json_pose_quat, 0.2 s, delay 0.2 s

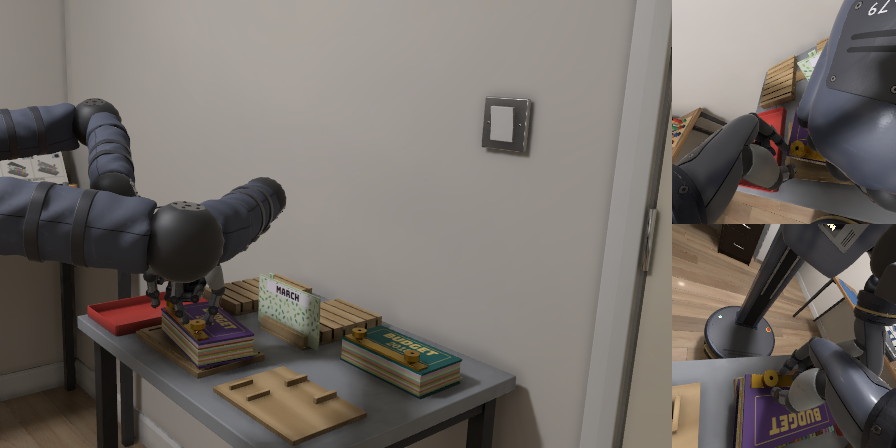R 470 -112 84, 0 0 -100, -89 47 0, 10, tips 15 29 125, 15 65 126, 6 43 74, -10 40 66, -21 39 59. L 449 6 84, 0 0 -100, -78 -62 0, 10, tips 15 -29 124, 15 -65 125, 6 -44 74, -10 -40 66, -21 -39 60. Base. Camera 103 -1150 482, 50 84 -21, 86 -51 4
{"right": {"position": [0.470, -0.112, 0.084], "rotation": [0.002, -0.517, 0.856, 0.001], "gripper": 0.010, "thumb": [0.015, 0.029, 0.125], "index": [0.015, 0.065, 0.126], "middle": [0.006, 0.043, 0.074], "ring": [-0.010, 0.040, 0.066], "little": [-0.021, 0.039, 0.059]}, "left": {"position": [0.449, 0.006, 0.084], "rotation": [0.002, 0.900, -0.436, 0.001], "gripper": 0.010, "thumb": [0.015, -0.029, 0.124], "index": [0.015, -0.065, 0.125], "middle": [0.006, -0.044, 0.074], "ring": [-0.010, -0.040, 0.066], "little": [-0.021, -0.039, 0.060]}, "base": [0.000, 0.000, 0.000]}

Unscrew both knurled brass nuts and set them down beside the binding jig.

{"right": {"position": [0.470, -0.115, 0.102], "rotation": [0.000, -0.451, 0.893, 0.002], "gripper": 0.024, "thumb": [0.015, 0.019, 0.125], "index": [0.015, 0.075, 0.126], "middle": [0.006, 0.043, 0.073], "ring": [-0.010, 0.040, 0.065], "little": [-0.022, 0.039, 0.060]}, "left": {"position": [0.452, 0.004, 0.101], "rotation": [0.002, 0.865, -0.502, 0.001], "gripper": 0.025, "thumb": [0.015, -0.019, 0.124], "index": [0.015, -0.075, 0.125], "middle": [0.006, -0.043, 0.074], "little": [-0.021, -0.039, 0.059]}}
